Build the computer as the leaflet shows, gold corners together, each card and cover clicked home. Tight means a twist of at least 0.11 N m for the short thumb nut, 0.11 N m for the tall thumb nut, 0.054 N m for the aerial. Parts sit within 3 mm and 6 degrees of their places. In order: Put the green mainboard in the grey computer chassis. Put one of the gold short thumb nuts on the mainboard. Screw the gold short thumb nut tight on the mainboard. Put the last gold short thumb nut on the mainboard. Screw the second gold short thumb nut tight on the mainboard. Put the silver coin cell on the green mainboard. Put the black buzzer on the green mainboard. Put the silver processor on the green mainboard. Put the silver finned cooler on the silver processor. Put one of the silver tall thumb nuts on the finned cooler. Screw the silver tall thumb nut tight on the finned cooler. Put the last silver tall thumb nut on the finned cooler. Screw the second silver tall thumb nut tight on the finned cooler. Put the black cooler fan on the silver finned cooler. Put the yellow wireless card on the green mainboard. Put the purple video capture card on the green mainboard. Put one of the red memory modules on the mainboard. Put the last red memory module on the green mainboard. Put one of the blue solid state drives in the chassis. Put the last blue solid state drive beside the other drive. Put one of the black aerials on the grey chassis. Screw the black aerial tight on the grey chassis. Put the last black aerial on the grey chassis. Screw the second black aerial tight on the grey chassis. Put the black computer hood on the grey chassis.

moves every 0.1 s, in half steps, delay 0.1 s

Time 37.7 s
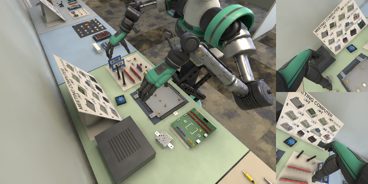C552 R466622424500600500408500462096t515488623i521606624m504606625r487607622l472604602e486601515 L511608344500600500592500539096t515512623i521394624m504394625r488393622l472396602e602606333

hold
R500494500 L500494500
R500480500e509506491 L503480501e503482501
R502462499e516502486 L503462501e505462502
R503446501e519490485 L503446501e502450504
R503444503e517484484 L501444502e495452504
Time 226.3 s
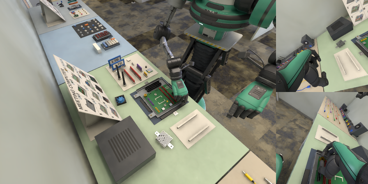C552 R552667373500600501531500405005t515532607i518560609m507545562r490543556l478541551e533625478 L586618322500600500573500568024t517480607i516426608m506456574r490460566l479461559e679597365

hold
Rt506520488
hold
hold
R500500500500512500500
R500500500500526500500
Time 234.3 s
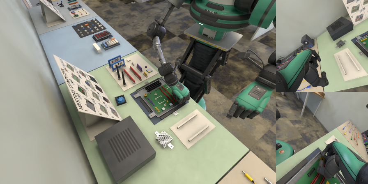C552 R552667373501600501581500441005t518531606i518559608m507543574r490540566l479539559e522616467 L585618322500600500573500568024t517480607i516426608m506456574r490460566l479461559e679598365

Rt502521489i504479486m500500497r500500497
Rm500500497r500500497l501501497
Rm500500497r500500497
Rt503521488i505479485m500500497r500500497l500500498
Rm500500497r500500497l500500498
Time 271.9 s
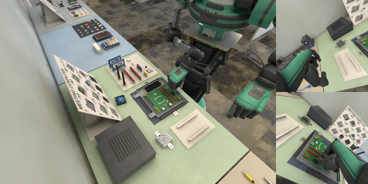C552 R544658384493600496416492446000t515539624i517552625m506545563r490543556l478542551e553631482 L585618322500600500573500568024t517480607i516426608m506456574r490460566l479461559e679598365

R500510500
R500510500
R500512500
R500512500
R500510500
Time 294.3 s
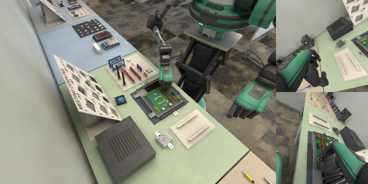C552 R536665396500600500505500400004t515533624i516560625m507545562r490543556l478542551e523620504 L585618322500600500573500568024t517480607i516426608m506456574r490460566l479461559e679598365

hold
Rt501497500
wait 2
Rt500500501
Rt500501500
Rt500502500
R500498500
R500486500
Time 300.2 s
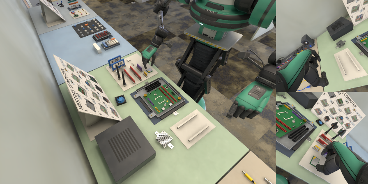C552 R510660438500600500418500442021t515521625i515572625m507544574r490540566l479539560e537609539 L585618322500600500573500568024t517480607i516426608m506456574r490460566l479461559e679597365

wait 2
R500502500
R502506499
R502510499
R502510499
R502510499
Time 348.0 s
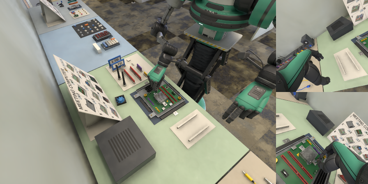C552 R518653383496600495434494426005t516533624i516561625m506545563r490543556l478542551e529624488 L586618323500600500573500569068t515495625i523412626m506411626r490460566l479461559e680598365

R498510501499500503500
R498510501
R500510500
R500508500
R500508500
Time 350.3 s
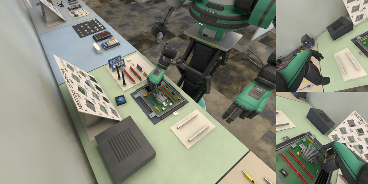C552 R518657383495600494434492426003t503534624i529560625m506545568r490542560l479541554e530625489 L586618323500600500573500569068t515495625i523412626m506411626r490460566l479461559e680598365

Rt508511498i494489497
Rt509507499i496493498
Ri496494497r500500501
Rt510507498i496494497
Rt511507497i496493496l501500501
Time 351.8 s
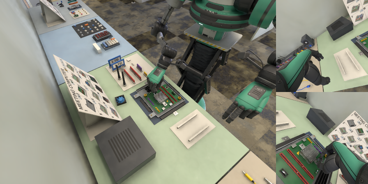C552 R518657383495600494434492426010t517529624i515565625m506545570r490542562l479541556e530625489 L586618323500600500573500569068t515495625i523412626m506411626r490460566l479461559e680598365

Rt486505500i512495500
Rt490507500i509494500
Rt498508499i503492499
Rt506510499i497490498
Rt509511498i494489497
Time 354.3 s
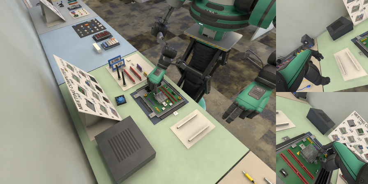C552 R518657383495600494434492426000t503537623i528557624m506545570r490542562l479541556e530625489 L586618323500600500573500569068t515495625i523412626m506411626r490460566l479461559e680598365

hold
Rt509506499
Rt510507498i496493497
Rt510507497i495493496
Rt511508497i495493496
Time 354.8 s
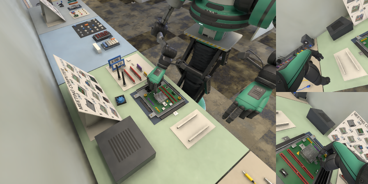C552 R518657383495600494434492426000t506536624i525557625m506545570r490542562l479541556e530625489 L586618323500600500573500569068t515495625i523412626m506411626r490460566l479461559e680598365

Ri495492496
Rt510511497i496491497
Rt509511496
Rt504500499i498501500
Rt503498499i499502500
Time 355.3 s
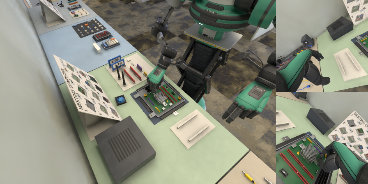C552 R518657383495600494434493426005t514533624i516561625m506545570r490542562l479541556e530625489 L586618323500600500573500569068t516495625i523412626m506411626r490460566l479461559e680598365

Rt502496500i499505500
Rt500497500i501504500
Rt494498500i506502500
Rt488502500i510498500
Rt487506500i512494500
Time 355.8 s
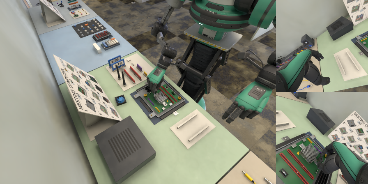C552 R518657383495600494434493426011t515529624i517566625m506545570r490542562l479541556e530625489 L586618323500600500573500569068t516495625i523412626m506411626r490460566l479461559e680598365

Rt491507500i507493500
Rt499508500i501492499
Rt506510498i496490497
Rt509511498i495489496
Rt510507499i496493498
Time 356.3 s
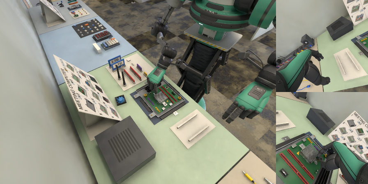C552 R518657383495600494434493426000t504537624i527556625m506545570r490542562l479541556e530625489 L586618323500600500573500569068t516495625i523412626m506411626r490460566l479461559e680598365

hold
Rt509507498i495493497
Rt510507497
Rt511508497i495492496
Rt511509497i496492496
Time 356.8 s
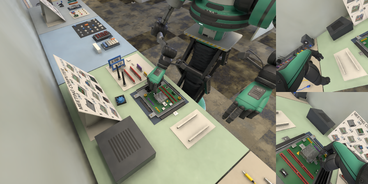C552 R518657383495600494434492426001t507536624i523558625m506545570r490542562l479541556e530625489 L586618323500600500573500569068t515495625i523412626m506411626r490460566l479461559e680598365

Rt511510496i496491496
hold
hold
Rt504499500i498501500
Rt503496500i498504500
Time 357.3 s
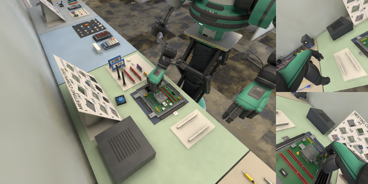C552 R517657383495600494434493426005t514533623i517561625m506545570r490542562l479541556e530625489 L585618323500600500573500569068t516495625i523412626m506411626r490460566l479461559e680598365

Ri499505500
Rt497498500i503503500
Rt490501500i509500500
Rt486505500i512496500
Rt488506500i510494500
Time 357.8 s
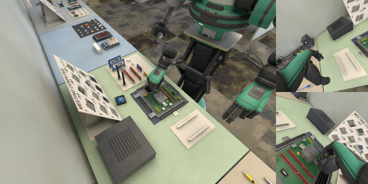C552 R518657383495600494434492426011t512529624i519565625m506545570r490542562l479541556e530625489 L586618323500600500573500569068t516495625i523412626m506411626r490460566l479461559e680598365

Rt496508499i504493499
Rt505510499i498490498
Rt509511498i494488497
Rt510507499i495492498
R500500500
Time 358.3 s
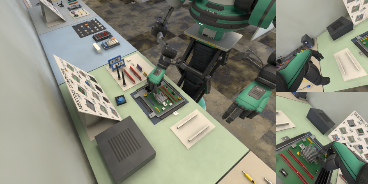C552 R518657383495600494434492426000t504538623i526556624m506545570r490542562l479541556e530625489 L586618323500600500573500569068t516495625i523412626m506411626r490460566l479461559e680598365

Rt509507499i496493497
Rt510507498
Rt510508497i495493496
Rt510509496
Rt510510496i496491496
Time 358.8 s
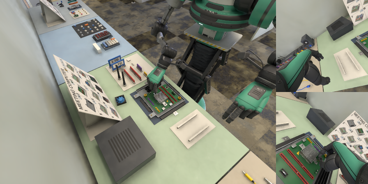C552 R518657383495600494434492426002t508535624i522559625m506545570r490542562l479541556e530625489 L586618323500600500573500569068t515495625i523412626m506411626r490460566l479461559e680598365

Ri497490497
Rt508511497
Rt504500500i498501500
Rt503497500i499503500
Rt502496500i499505500
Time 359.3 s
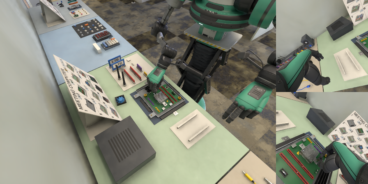C552 R517657383495600494434492426005t515533624i516561625m506545570r490542562l479541556e530625489 L586618323500600500573500569068t516495625i523412626m506411626r490460566l479461559e680598365

Rt499497500i501504500
Rt492499500i506501500
Rt487503500i511497500
Rt487506500i512494500
Rt493507499i507493499
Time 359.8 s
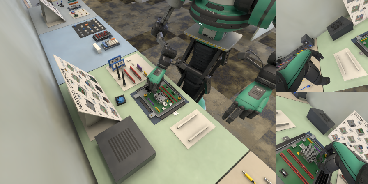C552 R518657383495600494434493426010t509530624i522565625m506545570r490542562l479541556e530625489 L586618323500600500573500569068t515495625i523412626m506411626r490460566l479461559e680598365

Rt501509499i500492498
Rt508511498i495489497
Rt509510498i494489497
Rt509506499i496493498
Rt509506499i496494498
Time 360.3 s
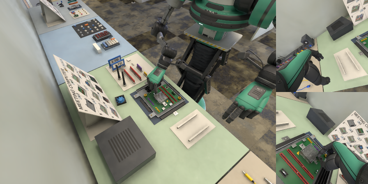C552 R518657383495600494434492426000t505538623i526556624m506545570r490542562l479541556e530625489 L586618323500600500573500569068t516495625i523412626m506411626r490460566l479461559e680598365

Rt510506498i496494497
Rt510507498i495493497
Rt511508497i495493496
Rt511509497
Rt510510496i496491496
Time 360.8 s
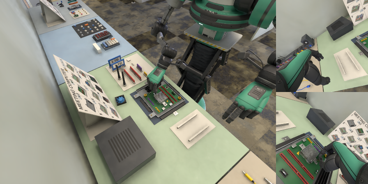C552 R518657383495600494434492426002t508535624i521559625m506545570r490542562l479541556e530625489 L586618323500600500573500569068t515495625i523412626m506411626r490460566l479461559e680598365

Rt509511496i498490497
Rt508512496
Rt504499500i499502500
Rt503496500i499505500
Rt501496500
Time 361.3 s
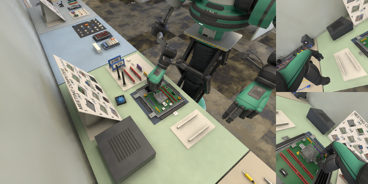C552 R517657384495600494434493426006t515532624i516562625m506545570r490542562l479541556e530625489 L585618323500600500573500569068t515495625i523412626m506411626r490460566l479461559e680598365

Rt495498500i504502500
Rt489502500i510498500
Rt486505500i512495500
Rt490507500i509494500
Rt498508499i503493499
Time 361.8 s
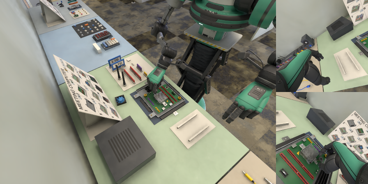C552 R518657383495600494434493426008t506531624i525563625m506545570r490542562l479541556e530625489 L586618323500600500573500569068t516495625i523412626m506411626r490460566l479461559e680598365

R500500500t506510499i497490498
Rt509511498i494489497
Rt509507499i495492498
Rt509507499i496493497
Rt510507498i496493497
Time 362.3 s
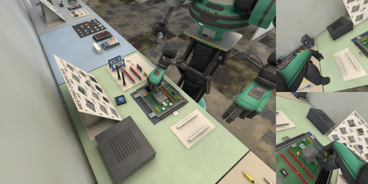C552 R518657383495600494434492426000t505537624i525557625m506545570r490542562l479541556e530625489 L586618323500600500573500569068t516495625i523412626m506411626r490460566l479461559e680598365

hold
Rt511508497i496492496
Rt511509497i495492496
Rt512510496i495491496
hold
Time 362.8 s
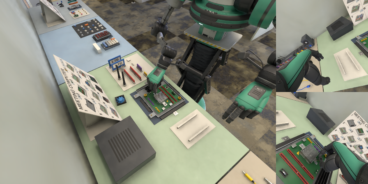C552 R517657383495600494434492426003t508534624i521560625m506545570r490542562l479541556e530625489 L586618323500600500573500569068t516495625i523412626m506411626r490460566l479461559e680598365

Rt508512496
Rt503499500i499501500
Rt502496500i499504500
Rt501496500i499505500
Rt498497500i502503500
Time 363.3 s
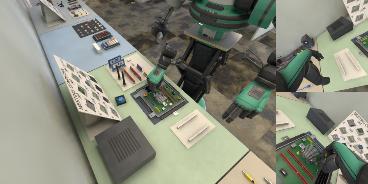C552 R517657383495600494434493426007t516531624i516563625m506545570r490542562l479541556e530625489 L585618323500600500573500569068t516495625i523412626m506411626r490460566l479461559e680598365

Rt491500500i507500500
Rt487504500i512496500
Rt487506500i511494500
Rt494507499i505493499
Rt502509499i498491498
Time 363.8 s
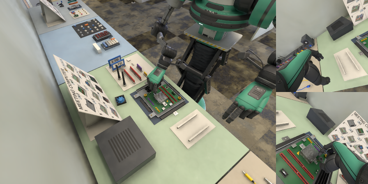C552 R518657383495600494434492426006t504532624i527562625m506545570r490542562l479541556e530625489 L586618323500600500573500569068t516495625i523412626m506411626r490460566l479461559e680598365

Rt508511498i494489497
Rt510508499i495492498
hold
Rt510506499i497494498
Rt510507498i496493497
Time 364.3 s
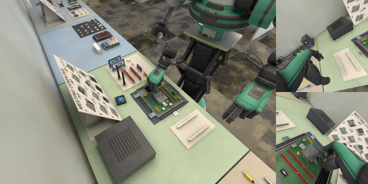C552 R518657383495600494434492426000t505537624i525557625m506545570r490542562l479541556e530625489 L586618323500600500573500569068t516495625i523412626m506411626r490460566l479461559e680598365

Rt510507497i495493496
Rt510508497i495492496
Rt510510496i496491496
Rt509511497i497491497
Rt509512496
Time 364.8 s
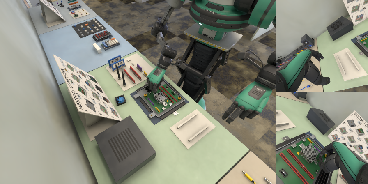C552 R518657383495600494434493426004t511534624i519560625m506545570r490542562l479541556e530625489 L586618323500600500573500569068t515495625i523412626m506411626r490460566l479461559e680598365

Rt504500500i498501500
Rt503498500i499503500
Rt502496500i499505500
Rt500497500i500503500
Rt494498500i505502500
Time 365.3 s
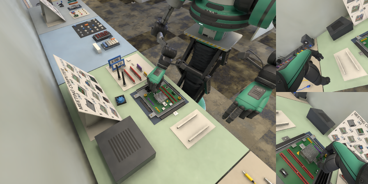C552 R518657383495600494434493426008t516531624i515564625m506545570r490542562l479541556e530625489 L586618323500600500573500569068t516495625i523412626m506411626r490460566l479461559e680598365

Rt488502500i510498500
Rt487505500i513495500
Rt491507499i508493499
Rt499509499i501492499
Rt506511499i495490498
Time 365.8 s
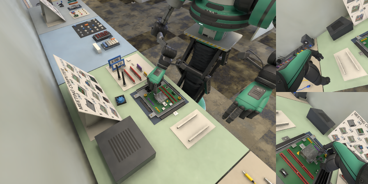C552 R518657383495600494434493426005t503533624i528561625m506545570r490542562l479541556e530625489 L586618323500600500573500569068t516495625i523412626m506411626r490460566l479461559e680598365

Rt509511498i494489497
Rt510507499i496493498
hold
Rt510506498i497493497
Rt510507497i495493496
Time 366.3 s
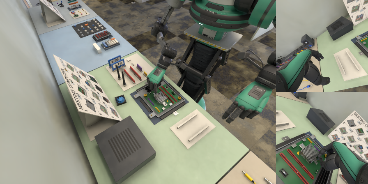C552 R518657383495600494434492426000t505537624i525557625m506545570r490542562l479541556e530625489 L586618323500600500573500569068t516495625i523412626m506411626r490460566l479461559e680598365

Rt511508497
Rt511509497i495492496
Rt511510497i496491497
Rt510511496
hold
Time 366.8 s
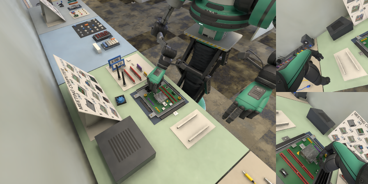C552 R518657383495600494434493426004t511533624i518561625m506545570r490542562l479541556e530625489 L586618323500600500573500569068t515495625i523412626m506411626r490460566l479461559e680598365

Rt504499500i499501500
Rt503496500i499504500
Rt501496500
Rt497498500i503503500
Rt490501500i509500500
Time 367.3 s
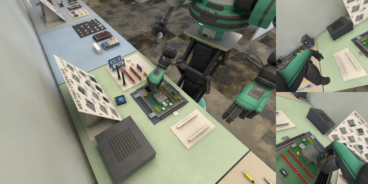C552 R518657383495600494434493426010t517530624i515564625m506545570r490542562l479541556e530625489 L586618323500600500573500569068t515495625i523412626m506411626r490460566l479461559e680598365

Rt486504500i512496500
Rt489506500i511494500
Rt496508499i504493499
R500500500t504510499i497490498
Rt509511498i494488497
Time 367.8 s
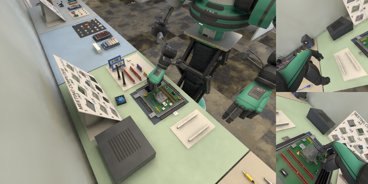C552 R518657383495600494434492426003t502535624i529560625m506545570r490542562l479541556e530625489 L586618323500600500573500569068t516495625i523412626m506411626r490460566l479461559e680598365

Rt510507499i495492498
hold
Rt510507499i496493497
Rt510507498
Rt510508497i495493496
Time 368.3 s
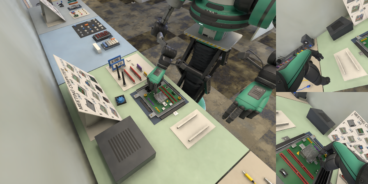C552 R517657383495600494434492426000t506536624i525557625m506545570r490542562l479541556e530625489 L586618323500600500573500569068t516495625i523412626m506411626r490460566l479461559e680598365

Rt510509496i495492496
Rt510510496i495491496
Rt509511496
hold
Rt504500500i499501500
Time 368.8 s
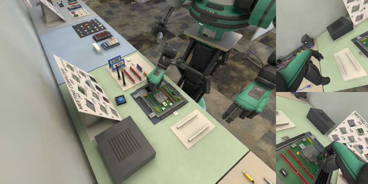C552 R517657383495600494434493426004t513533624i517560625m506545570r490542562l479541556e530625489 L586618323500600500573500569068t516495625i523412626m506411626r490460566l479461559e680598365

Rt503497500i499504500
Rt503496500i499505500
Rt499497500i501504500
Rt492499500i506501500
Rt487503500i511497500
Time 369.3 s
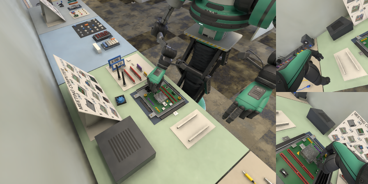C552 R518657383495600494434493426011t517529624i516565625m506545570r490542562l479541556e530625489 L586618323500600500573500569068t515495625i523412626m506411626r490460566l479461559e680598365

Rt487506500i512494500
Rt493507499i507493499
Rt501509499i500492498
Rt507511498i494489497
Rt509511498i494489497
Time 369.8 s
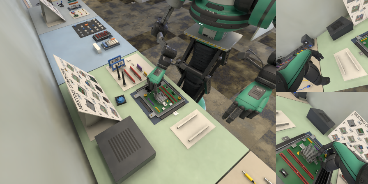C552 R518657383495600494434492426000t503536623i529558624m506545570r490542562l479541556e530625489 L586618323500600500573500569068t515495625i523412626m506411626r490460566l479461559e680598365

Rt509507499i496493498
Rt509506499i496494498
Rt510507498i496494497
Rt510507498i495493497
Rt511508497
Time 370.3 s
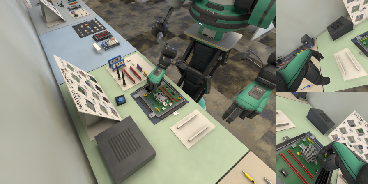C552 R518657383495600494434492426000t506536624i524557625m506545570r490542562l479541556e530625489 L586618323500600500573500569068t515495625i523412626m506411626r490460566l479461559e680598365

Rt511509497i496492497
Ri496491496
Rt509511496
Rt508512496
Rt503499499i499502500
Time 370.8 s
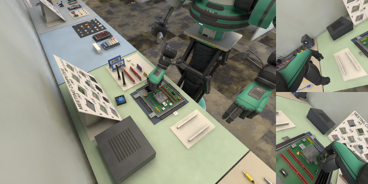C552 R518657383495600494434492426005t513533624i516561625m506545570r490542562l479541556e530625489 L586618323500600500573500569068t516495625i523412626m506411626r490460566l479461559e680598365

Rt502496499i499505500
Rt501496500i500505500
Rt495498500i504503500
Rt490501500i510499500
Rt486505500i512495500
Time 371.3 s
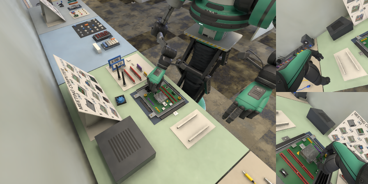C552 R518657383495600494434493426011t515529624i516566625m506545570r490542562l479541556e530625489 L586618323500600500573500569068t515495625i523412626m506411626r490460566l479461559e680598365

Rt490507500i509493500
Rt498508500i503492499
Rt506510499i497490498
Rt509511498i494489497
Rt509507499i495493498
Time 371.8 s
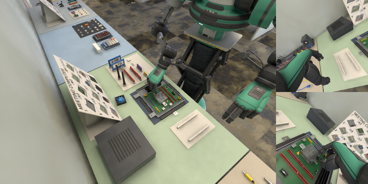C552 R518657383495600494434493426000t504537624i528556624m506545570r490542562l479541556e530625489 L586618323500600500573500569068t516495625i523412626m506411626r490460566l479461559e680598365

Rt509507499
Rt509507498i496493497
Rt510507498i496493497
Rt510508497i495493496
Rt511509497i495492496
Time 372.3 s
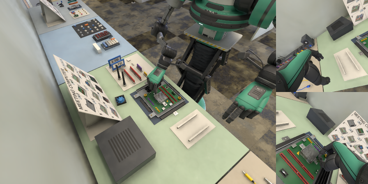C552 R518657383495600494434492426001t506536624i523558625m506545570r490542562l479541556e530625489 L586618323500600500573500569068t516495625i523412626m506411626r490460566l479461559e680598365

Rt511510496i496491496
Rt510511496
Rt509512496i499489497
Rt503500500i498501500
Rt502497500i499504500
